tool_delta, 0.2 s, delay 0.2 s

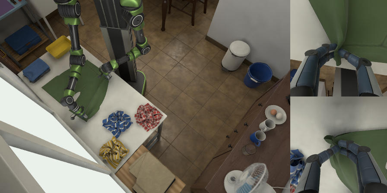R -552 1531 535, 2 100 -2, -84 3 54, 0, tips 0 -6 141, 12 8 144, -12 8 144. L -395 1552 916, 2 100 -2, -81 3 59, 1, tips 0 7 141, 12 -11 145, -12 -11 145. Base. Camera 1827, -3 91 42, 100 3 0

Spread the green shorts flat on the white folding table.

R499515459503500499500t500515491i500487494m500486493 L500506481504500499499t500485492i500515494m500514494 B500500500
